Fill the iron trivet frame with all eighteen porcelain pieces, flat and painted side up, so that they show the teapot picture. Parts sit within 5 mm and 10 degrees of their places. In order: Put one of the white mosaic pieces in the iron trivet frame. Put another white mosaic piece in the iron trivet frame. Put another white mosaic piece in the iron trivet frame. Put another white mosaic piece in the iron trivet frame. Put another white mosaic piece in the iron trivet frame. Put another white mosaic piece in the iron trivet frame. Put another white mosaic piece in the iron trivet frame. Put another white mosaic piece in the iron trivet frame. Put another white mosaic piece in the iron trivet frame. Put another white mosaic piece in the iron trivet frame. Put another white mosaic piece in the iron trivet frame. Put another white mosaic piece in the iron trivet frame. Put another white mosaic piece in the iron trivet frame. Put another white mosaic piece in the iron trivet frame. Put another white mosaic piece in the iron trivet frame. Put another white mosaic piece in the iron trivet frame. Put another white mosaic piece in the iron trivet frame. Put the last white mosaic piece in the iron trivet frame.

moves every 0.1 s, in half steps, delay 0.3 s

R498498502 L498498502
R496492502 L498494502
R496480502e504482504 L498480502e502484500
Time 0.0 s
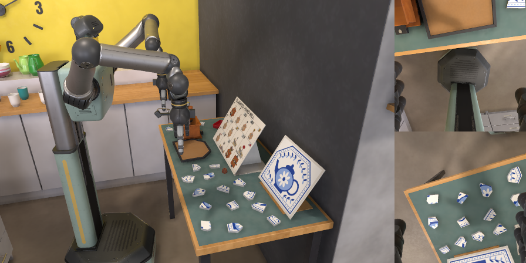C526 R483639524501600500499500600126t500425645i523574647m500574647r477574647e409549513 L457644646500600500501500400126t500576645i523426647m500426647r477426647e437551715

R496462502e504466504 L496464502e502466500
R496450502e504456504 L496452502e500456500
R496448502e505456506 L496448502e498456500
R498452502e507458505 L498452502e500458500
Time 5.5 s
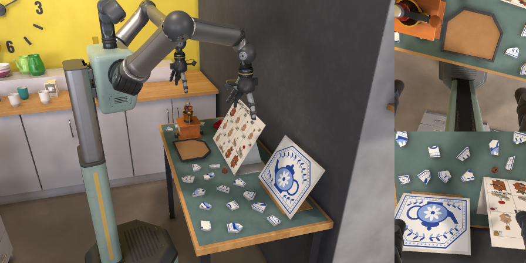C526 R549621557500600500462500592126t500424645i523601630m500574647r477601630e484531519 L479626660500600500538500408126t500576645i523397629m500426647r477397629e434533716

R499492483499504498500
R499488477499506496500
R500486471500508494500
R500486465500508494500e484494489
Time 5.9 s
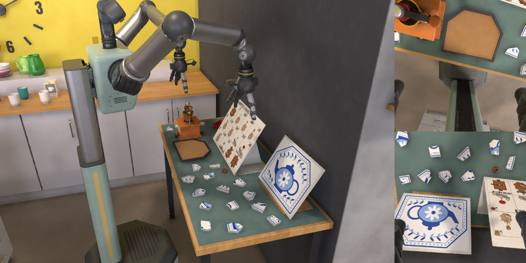C526 R549621556501600501462500593126t500424645i523601630m500574647r477601630e484531518 L479626660500600500538500408126t500576645i523397629m500426647r477397629e434533716

R500484458500510494500e481492488
R500482452500512494500e479496481
R498484445500512494500e476500476
R497484441500514492500e473502473
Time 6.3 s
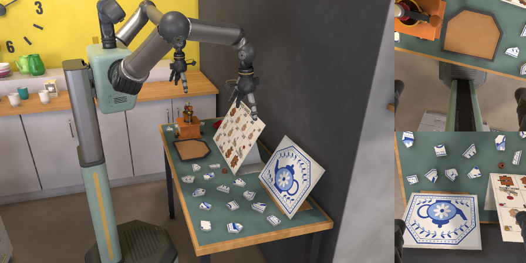C526 R550619549505600500467501595126t500424645i523602630m500574647r477602630e480531514 L479626660500600500538500408126t500576645i523397629m500426647r477397629e434533716

R494486438502514492500e471504470
R490486434502516492500e470504468
R489490432502516492500e468508467
R487494431502516492500e466512467
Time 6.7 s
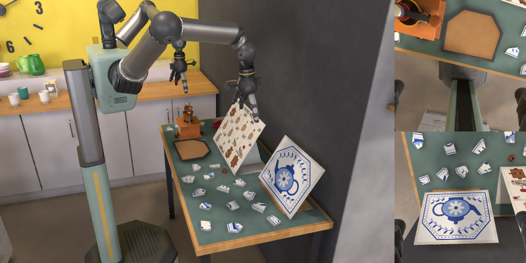C526 R550615538510600500477502597126t500424645i523602630m500574647r477602630e474530508 L479626660500600500538500408126t500576645i523397629m500426647r477397629e434533716

R485500433504518493500e467518465
R481504432504518493500e465522462
R477512437506516495500e465526462
R474518440506516495500
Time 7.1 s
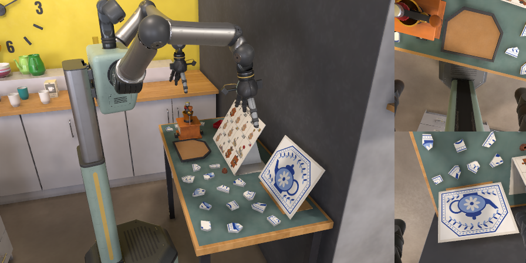C526 R549614524515599501487501599126t500424645i523602630m500574647r477602630e466532500 L479626660500600500538500408126t500576645i523397629m500426647r477397629e434533716

R475524444507516496500
R475530451509516497500
R477536460509514497500e475544465
R476542468509512498500e479548466
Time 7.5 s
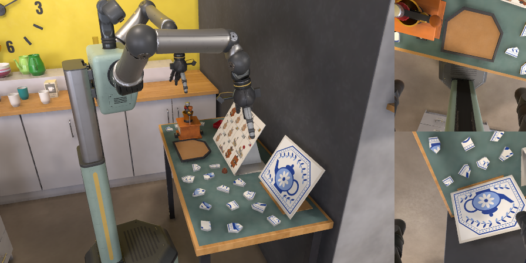C526 R545616508520598504501496600126t500424645i523602630m500574647r477602630e457538491 L479626660500600500538500408126t500576645i523397629m500426647r477397629e434533716

R478548477509510498500e484552470
R481550486508510500500e488556471
R485552495510508501500e493558475
R488554507510504501500e498560479
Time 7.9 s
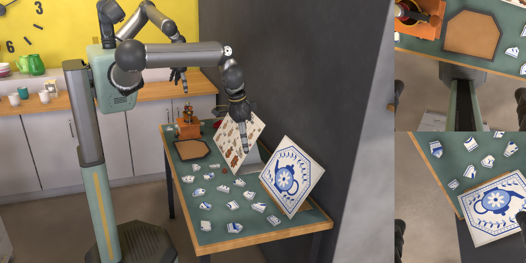C526 R541625498523597509512488599126t500424645i523602630m500574647r477602630e450548483 L479626660500600500538500408126t500576645i523397629m500426647r477397629e434533716

R489556516510502501500e501562482
R495554524508500500500e507560485
R499548531508498500500e513552491
R501546538508498500500e516550494
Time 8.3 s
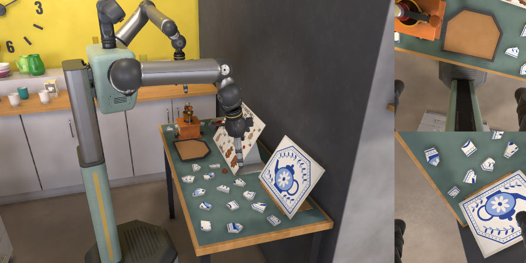C526 R538636496523596516517480596126t500424645i523602630m500574647r477602630e448560477 L479626660500600500538500408126t500576645i523397629m500426647r477397629e434533716

R504542541506496500500e521548498
R508538544504494499500e527544502
R511532547504492499500e532542505
R512526550502492499500e532540505
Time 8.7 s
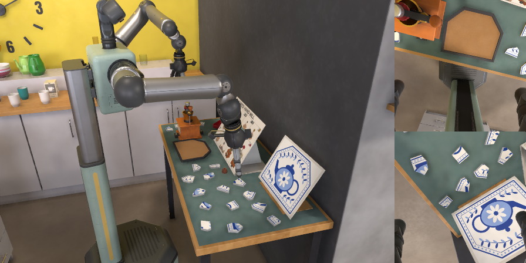C526 R538648503522595523517473595126t500424645i523602630m500574647r477602630e449572475 L479626660500600500538500408126t500576645i523397629m500426647r477397629e434533716

R512522550501492498500e531530507
R513516548499490498500e534522510
R513512546499490498500e536520511
R516506543499490498500e536514513
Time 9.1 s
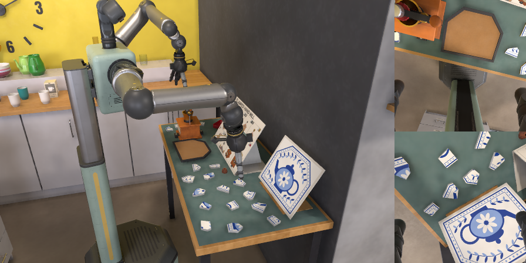C526 R541656513521594527512471595126t500424645i523602630m500574647r477602630e455581475 L479626660500600500538500408126t500576645i523397629m500426647r477397629e434533716

R516502538497490495500e534510512
R515500534495492494500e528506512
R515496532495492494500e528504512
R515494527495492496500
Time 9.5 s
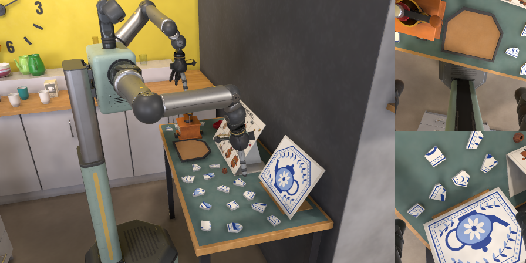C526 R545660523520594527505471596126t500424645i523602630m500574647r477602630e461585478 L479626660500600500538500408126t500576645i523397629m500426647r477397629e434533716

R514492523493492494500
R515490521493492494500
R511490518493494494500
R512488516495496496500
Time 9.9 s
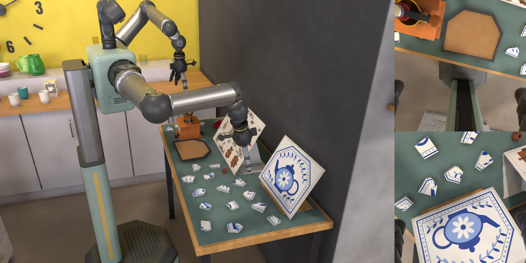C526 R549660529522594525498475597126t500424645i523602630m500574647r477602630e467586480 L479626660500600500538500408126t500576645i523397629m500426647r477397629e434533716

R511488514495496496500e518494510
R510490509495496496500e515492507
R508490509495496496500e512494508
R505490506495496496500e510498507
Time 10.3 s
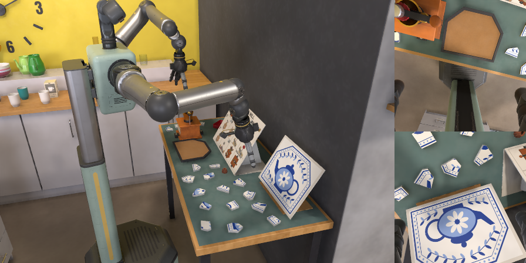C526 R552658533524595522492479598126t500424645i523602630m500574647r477602630e471586482 L479626660500600500538500408126t500576645i523397629m500426647r477397629e434533716

R505490506495496496500e508498507
R501494504497498497500e507488504 Le501500498
R501494504
R501492502
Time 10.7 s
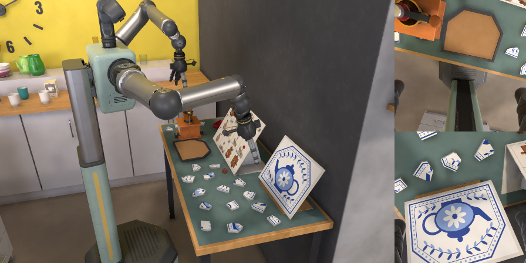C526 R554656535526595519489483598126t500424645i523602630m500574647r477602630e473584483 L479626660500600500538500408126t500576645i523397629m500426647r477397629e434533716

hold
hold
hold
hold
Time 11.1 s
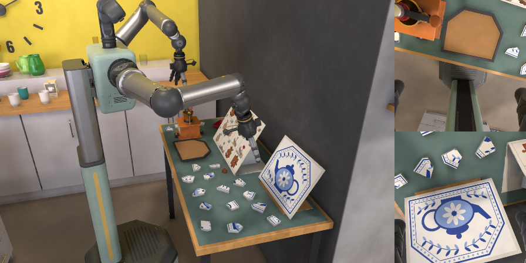C526 R555655535527594518488485598126t500424645i523602630m500574647r477602630e474583484 L479626660500600500538500408126t500576645i523397629m500426647r477397629e434532716

hold
R495496503
R493494502
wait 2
R498498501
hold
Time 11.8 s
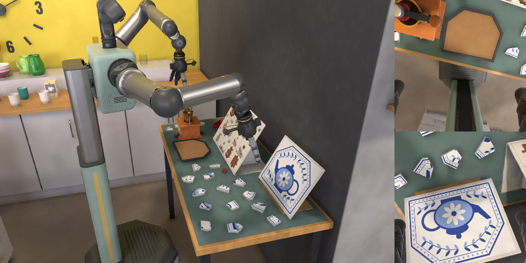C526 R555655535527595518488485598126t500424645i523602630m500574647r477602630e474583484 L479626660500600500538500408126t500576645i523397629m500426647r477397629e434532716

L500506494500494500500
L505516483500486500500
L514532460500472500500
L523552438500454500500
L529570419500440500500
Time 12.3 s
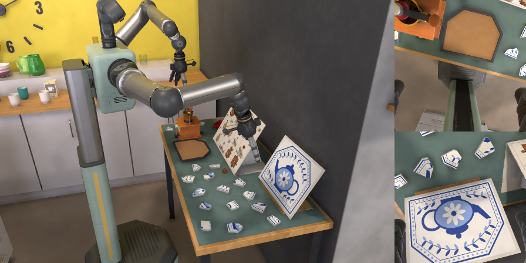C526 R555655536527595518488485598126t500424645i523602630m500574647r477602630e474583484 L480627659500600500541500409126t500576645i523397629m500426647r477397629e435533716

L534578408501432498500
L533576410501432498500
L529568419499438498500
R495496503 L520550441499454498500
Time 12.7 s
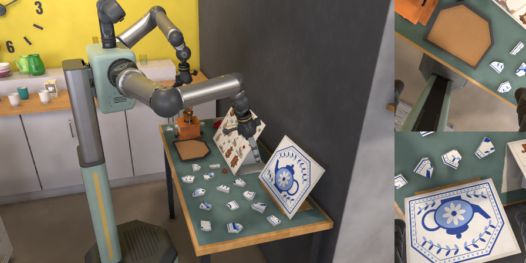C526 R555655535527595518488485598126t500424645i523602630m500574647r477602630e474583484 L486640644499600500571501430126t500576645i523397629m500426647r477397629e448540706

L511532464498470499500
L505514485498486499500
hold
L496500501501500498500
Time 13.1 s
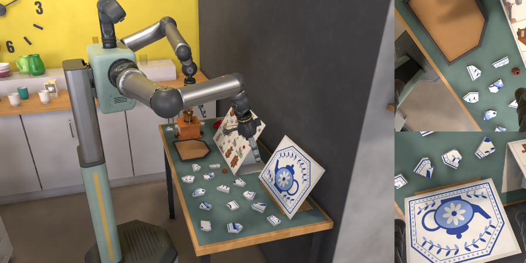C526 R555655535527595518488484598126t500424645i523602630m500574647r477602630e474583484 L492653628500600500593500464126t500576645i523397629m500426647r477397629e462553691

hold
hold
R496498499 L496498505500494500500
R492498498498498499500 L495496515500486500500
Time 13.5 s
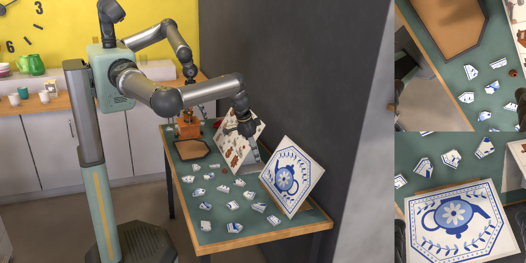C526 R555655536527595518488485598126t500424645i523602630m500574647r477602630e474583484 L493655627500600500595500468126t500576645i523397629m500426647r477397629e463555689

R485498495 L493494531500474500500
R479500494498498499500 L488492547500458500500
R472500488498496499500 L485490562500442500500e479502556
R467502484498494499500 L482490574500430500500e472502565
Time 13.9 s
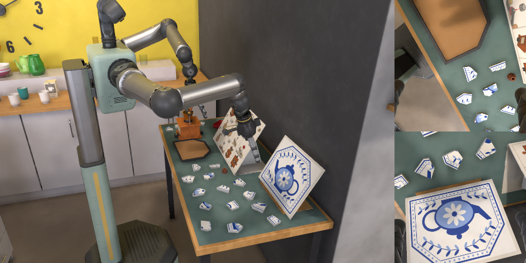C526 R554655535527595518487485598126t500424645i523602630m500574647r477602630e473583483 L492654629500600500597500475126t500576645i523397629m500426647r477397629e463555690

R460502480498492499500 L482488580500424500500e463482562
R455504476496492501500 L483488578500424500500e462482557
R450506472496492501500e461524484 L483488578500426500500e461494559
R444506471496492501500e453528482 L482490580500424500500
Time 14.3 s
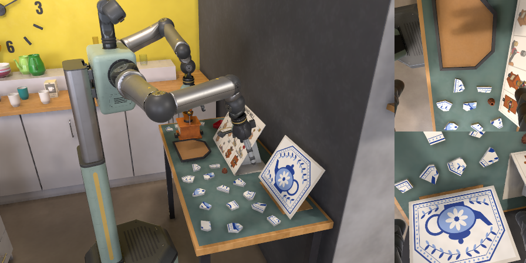C526 R548656532527595518483487598126t500424645i523602630m500574647r477602630e469586481 L490653643500600500598500521126t500576645i523397629m500426647r477397629e458555702

R444506471496490499500e451520483 L485490579502424501500e458490548
R441508468496490501500e448508484 L487488579501424502500e455484545
R444506471496490501500e450500487 L487488579499426502500e455496545
R447506474496492501500e453496488 L486488581500424500500e451506552
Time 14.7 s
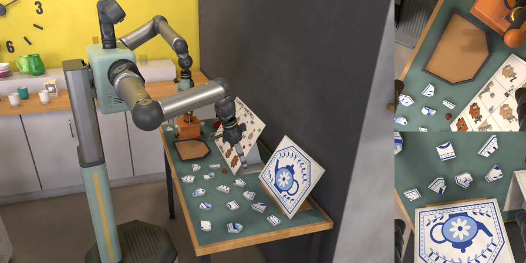C526 R539657526526595517478489597126t500424645i523602630m500574647r477602630e459591477 L487651658501600499576500566126t500576645i523397629m500426647r477397629e449553716

R454504478496492501500e459494492 L486488581499424498500e447510551
R460504480496494499500e461492492 L484488581497424497500
R467504484496496499500e468492495 L482490580493426496500
R474502488498496501500e482490497 L481490578490426493500
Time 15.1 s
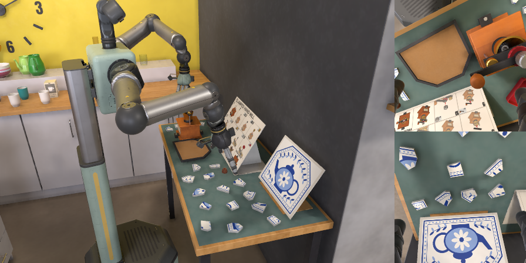C526 R526660519524596515471493595126t500424645i523602630m500574647r477602630e447592473 L484648677501600499521501598126t500576645i523397629m500426647r477397629e438552727

R481500492498496501500e486490498 L481490578486426490500
R487500494e494488498 L481490578486426490500
R492498498 L481488578486426492500
L481490576486428492500
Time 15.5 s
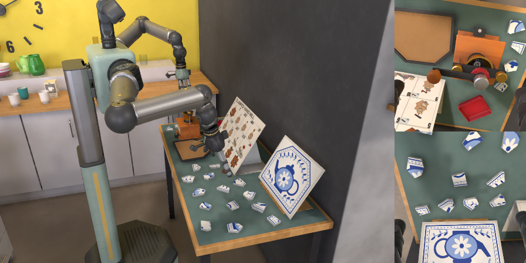C526 R521661516524596514467495594126t500424645i523602630m500574647r477602630e440590472 L481646692505600495472506596126t500576645i523397629m500426647r477397629e422555740

L481490578484428491500
L479490575483430493500
L479490577483428493500
L479490577483428493500
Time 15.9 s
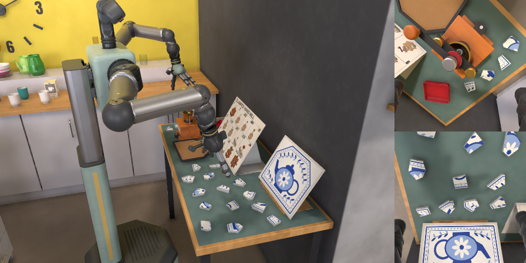C526 R519661515524596513466495594126t500424645i523602630m500574647r477602630e438589472 L477644711518598489422521559126t500576645i523397629m500426647r477397629e401563750

L481490570483434493500
L485490558485444493500e452518498
L489494545489460497500
L494496527494476498500
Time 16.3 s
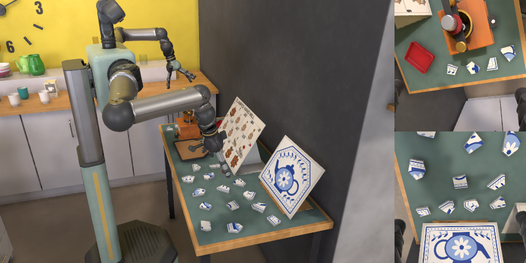C526 R519661515524596513466495594126t500424645i523602630m500574647r477602630e438589472 L473642728530595489405531508126t500576645i523397629m500426647r477397629e383571754

L496498513498486499500
hold
hold
hold
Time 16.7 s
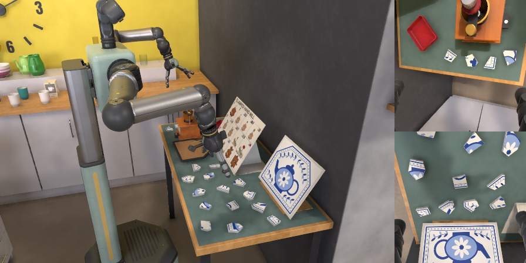C526 R519661515524596513466495594126t500424645i523602630m500574647r477602630e438588472 L471641736535593491408532480126t500576645i523397629m500426647r477397629e374575753

hold
L496498499
R499500498
hold
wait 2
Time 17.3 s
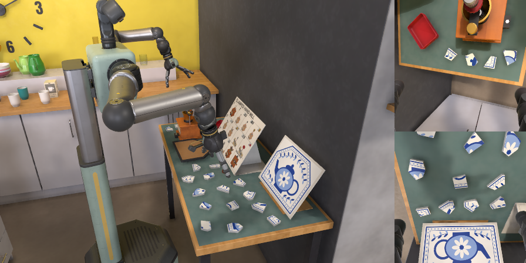C526 R519661515524596513466495594126t500424645i523602630m500574647r477602630e438588472 L471641736535593491408532479126t500576645i523397629m500426647r477397629e374575753

R500496500501496498500t500502500i500501499m500498500r500501499
R504494501499490498500t500506500m500494500e504486499
R508500502494482498500t500509500m500491500
R516510503492476500500t500510500m500490500e529478502
R524524503489466501500t500510500m500490500e547478510 L498498499
